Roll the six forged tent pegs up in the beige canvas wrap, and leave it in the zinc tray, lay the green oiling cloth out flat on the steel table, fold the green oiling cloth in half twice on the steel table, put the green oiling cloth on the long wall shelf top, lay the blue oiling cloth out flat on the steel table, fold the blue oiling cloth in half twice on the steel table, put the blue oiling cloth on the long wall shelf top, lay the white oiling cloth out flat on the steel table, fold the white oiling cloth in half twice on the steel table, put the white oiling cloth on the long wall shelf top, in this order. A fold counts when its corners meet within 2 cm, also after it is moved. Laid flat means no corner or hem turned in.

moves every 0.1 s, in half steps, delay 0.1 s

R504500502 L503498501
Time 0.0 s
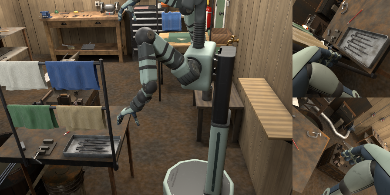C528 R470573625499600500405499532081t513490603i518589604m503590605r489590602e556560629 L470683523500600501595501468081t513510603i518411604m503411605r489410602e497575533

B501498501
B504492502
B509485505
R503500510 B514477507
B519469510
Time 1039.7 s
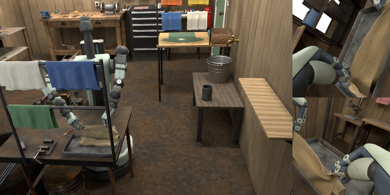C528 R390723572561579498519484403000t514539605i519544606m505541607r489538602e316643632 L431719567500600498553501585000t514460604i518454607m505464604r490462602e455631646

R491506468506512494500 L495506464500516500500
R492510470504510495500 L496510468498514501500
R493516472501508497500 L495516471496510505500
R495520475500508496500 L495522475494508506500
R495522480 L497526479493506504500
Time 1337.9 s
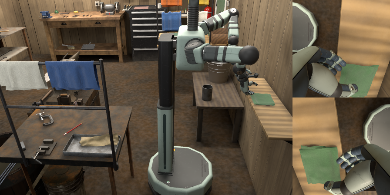C528 R653677600586534538469594486040t513513605i518566605m503566605r489566602e608600533 L660677644572534439526406479040t512487605i518435605m503435605r489434602e643589711

R502502495 B470542478
B477533483
B484523488
B492511495
hold
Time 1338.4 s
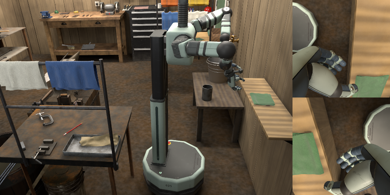C528 R643677612588535532468594488040t513513605i518566605m503566605r489566602e593600548 L653677656569534435525406477040t512487605i518435605m503435605r489434602e639589723

hold
hold
hold
R495496507499498498500
hold
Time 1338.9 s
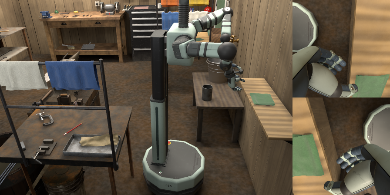C528 R644677610588535533468594488040t513513605i518566605m503566605r489566602e593600547 L653677654569534436525406477040t512487605i518435605m503435605r489434602e639589723

hold
hold
hold
L496506498499498498500
L493514495495496496500
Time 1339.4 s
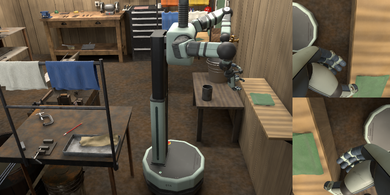C528 R644677611588534533468594488040t513513605i518566605m503566605r489566602e593600547 L653678654569533436525406477040t512487605i518435605m503435605r489434602e640589723

L492528491492492493500
L491540484487486489500
L490552478483482487500
L488560475480482486500
L487564473479482484500
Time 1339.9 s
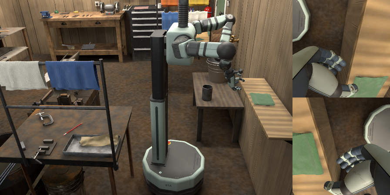C528 R643677611588534533468594488040t513513605i518566605m503566605r489566602e593600547 L651689650579519442518402493040t512487605i518435605m503435605r489434602e644606715

L490564474481480483500e504578438
L492562474481478483500e502554402
L496560472479480484500
L497560470479480484500
L499560470480480486500
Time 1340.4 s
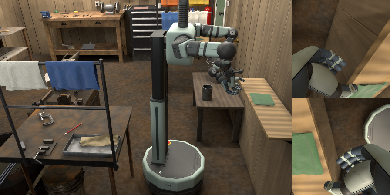C528 R643677611588534533468594488040t513513605i518566605m503566605r489566602e593600547 L650705643590497457502401512040t512487605i518435605m503435605r489434602e643623691

L500556475483482487500
L503544480484486488500
L501530486489490493500
L500518491494494497500
L498508497
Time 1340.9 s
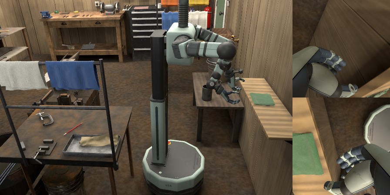C528 R643677611588534533468594488040t513513605i518566605m503566605r489566602e593600547 L651715638594484469492403523040t512487605i518435605m503435605r489434602e637636683

L498502501
L499500503500500500500
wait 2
R503498498499502503500
R510500494496504505500t500501500i500499500m500499500
R521502488494506510500
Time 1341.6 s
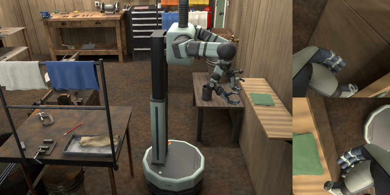C528 R644677610588535533467594488041t513513605i518566605m503566605r489566602e593600547 L651716638594484470491403524040t512487605i518435605m503435605r489434602e636638682

R532504480490508515500r500499500
R542504472488512519500i500499500
R549506468487516521500t500501500i500499500m500499500
R552508466486516524500t500505499i500498500r500499500
R552510466486514524500t500502500m500498500r500499500
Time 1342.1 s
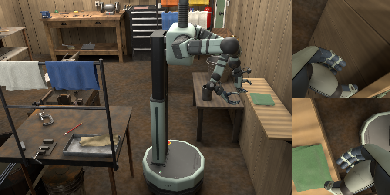C528 R655680602583552519451585483038t513514605i518564605m503564605r489565602e601595556 L651716638594484470491403524040t512487605i518435605m503435605r489434602e636638682

R553510468486514524500t500504500i500498500r500499500
R553510468485514522500t499500500i500499500r500498500
R552512470489514520500r500499500
R551514469489512518500i500499500m500499500r500499500
R553514468488512516500
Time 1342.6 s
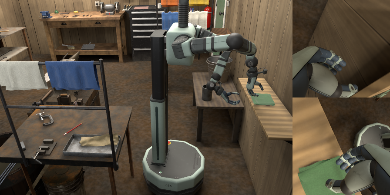C528 R669684593572570503432571482033t512517604i518562605m503563605r489563602e610596570 L651716638594484470491403524040t512487605i518435605m503435605r489434602e636638682

R553516468488512516500t500501500m500499500r500499500
R550516471491512517500r500499500
R547518473490510515500
R539514476491510512500e526564607
R530510481493508508500i500499500m500499500r500499500e515568595
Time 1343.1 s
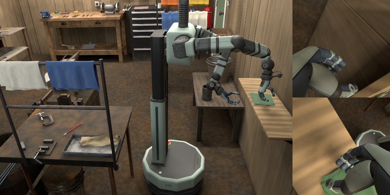C528 R681689584560579490421558483032t512517604i518562605m503562605r489562602e618605588 L651716638594484470491403524040t512487605i518435605m503435605r489434602e636638682

R528504484494506506500e505574578
R522502490e499570551
R515498494498502504500e495554524
R504500495498502504500
hold
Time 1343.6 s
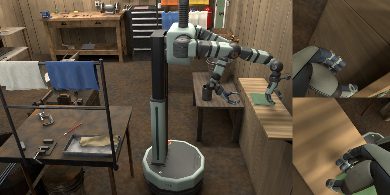C528 R689691581554583484416552485031t512517604i518561605m503561605r489561602e619622605 L651716638594484470491403524040t512487605i518435605m503435605r489434602e636638682

hold
hold
hold
hold
R492496498
R490496499
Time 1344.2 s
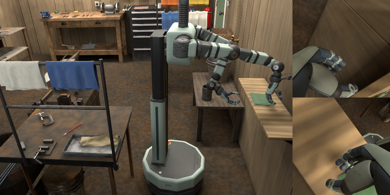C528 R689691581554583483416552485031t512517604i518561605m503561605r489561602e619622605 L651716638594484470491403524040t512487605i518435605m503435605r489434602e636638682

hold
R494498501
hold
Rr500499500
Rt500503500i500498500m500499500
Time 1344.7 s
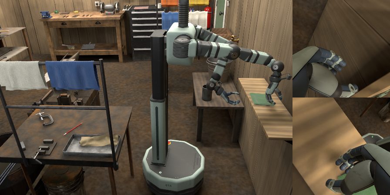C528 R688691581554583483416552485030t512518604i518560605m503560605r489561602e619622605 L651716638594484470491403524040t512487605i518435605m503435605r489434602e636638682

R494500501t500501500i500500501m500500501
R495504503t500501500i500499500m500499500r500498500
R497506502t501510498i500494499m500497499r500496500
R498508504t500502500i500496500m500497500r500498500
R498508504t500501500i500498500m500499500r500497500
R498508504t500507498i500495498m500497499r500497500
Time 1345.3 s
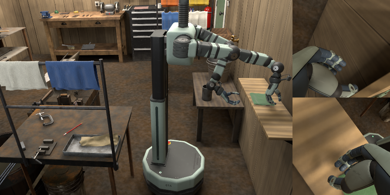C528 R689693581554583483416552485022t513523604i518556605m503558605r489557602e619624605 L651716638594484470491403524040t512487605i518435605m503435605r489434602e636638682

R497510502t500500501i500498500m500498500r500498500
R497510502t500502501i500497501m500496501r500496500
R497508502t500501501i500498501m500496501r500496500
R496508500t500504500i500496500m500495500r500496500
R494508501t500505499i500496499m500498499
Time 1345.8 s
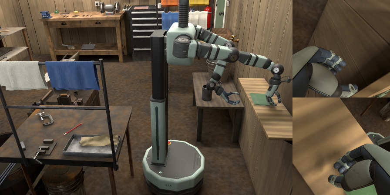C528 R690696582554583483416552485012t513527605i518551605m503552606r489552602e619627605 L651716638594484470491403524040t512487605i518435605m503435605r489434602e636638682

R494506501t499500500i500499500m500499500
R496506500t500502500i500499500m500499500
R495506498t501510497i500494498m500496499
R493506499t500501500i499500500m500498500
R494504501t500498501i500502501
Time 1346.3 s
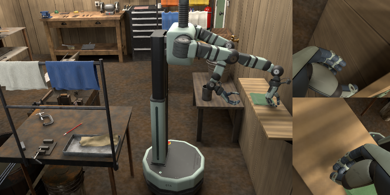C528 R690699582554583483416552485002t513534603i518546604m503549605r489551602e618628605 L651716638594484470491403524040t512487605i518435605m503435605r489434602e636638682

R494502501i500503501
R494500501
R494500501t500499500
hold
hold
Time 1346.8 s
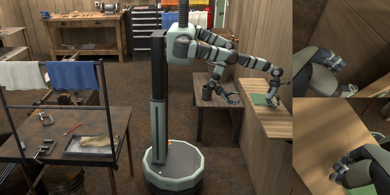C528 R690700582554583484416552485007t513529605i517549605m503549605r489550602e618629605 L651716638594484470491403524040t512487605i518435605m503435605r489434602e636638682

hold
hold
hold
R493500499
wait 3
R495498498r500502501
R495498496
R494498494
R493500495r500502501
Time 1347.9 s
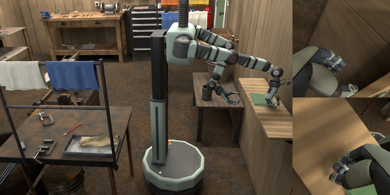C528 R690700581554583484416552485008t513529604i517549605m503549605r490549602e618629604 L651716638594484470491403524040t512487605i518435605m503435605r489434602e636638682

R493500495r500503501
R493498492
R492498491
R492498491r499504501
R494500490
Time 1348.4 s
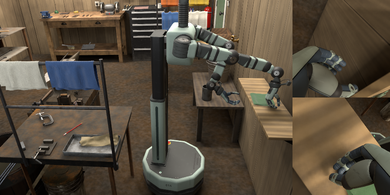C528 R689700580554583484416552485008t513529604i517549605m503549605r490549602e618629603 L651716638594484470491403524040t512487605i518435605m503435605r489434602e636638682

R493500488
R491500489
R491500489r500504502
R492500491
R493500492r500505502
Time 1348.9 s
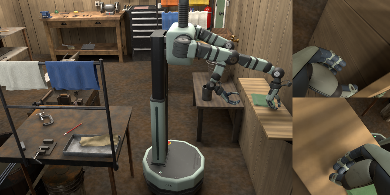C528 R689700577554583484416552485008t513529604i517549605m503549605r489549602e618628602 L651716638594484470491403524040t512487605i518435605m503435605r489434602e636638682

R493500495
R494500497
hold
hold
R493492499m500501500 L495494503t500499500
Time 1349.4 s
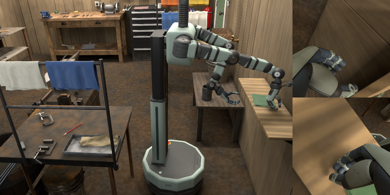C528 R689700576554583484416552485008t513529604i517549605m503549605r490550602e618628601 L651716638594484470491403524040t512487605i518435605m503435605r489434602e636638682

R493482499t500499500i500501500r500506501 L492488507t500498500i500502500m500502500r500502500
R491466500e505478504 L488478511t501494499i500503499
R490456503501500497500t500498500i500502500m500501500r500499499e505474504 L484470516t500499500i500502500
R482464508503498494500t500498500i500502500m500502500e502482503 L485466518506506503500t500496500i500502500m500502500r500502500
R477476513505494488500e500504512 L491464517512512509500t501490498i500506499m500504499r500501500
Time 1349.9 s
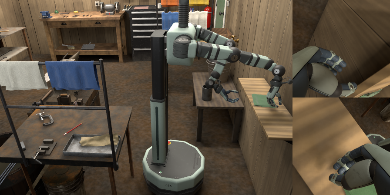C528 R688693576555582484417553485010t513528604i517551605m503551605r489554603e619623602 L649711641594485470492403524035t513484604i518437605m503436605r489436602e638633684

R468486509503494494500e496516514 L496468514513512511500t500498500i500501500m500501500
R467496503e500502504 L498480508507508505500t500503500
Re504478482 Li500497501
Re505464465
Re502464460
